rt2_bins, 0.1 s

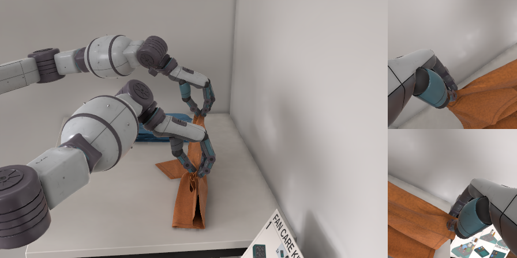R 889 -98 166, 21 -4 -98, 96 -19 22, 1, tips 22 51 151, 27 72 155, 6 71 154. L 959 283 182, 21 -3 -98, -97 14 -21, 0, tips 19 -52 151, 28 -69 154, 6 -68 153. Base. Camera 701 -1262 775, 14 91 -39, 99 -14 3

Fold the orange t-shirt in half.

0 130 128 129 128 128 128 255 128 128 128 128 128 128 128 128 128 131 128 129 128 128 128 255 128 128 128 128 128 128 128 128 128 128 128 128
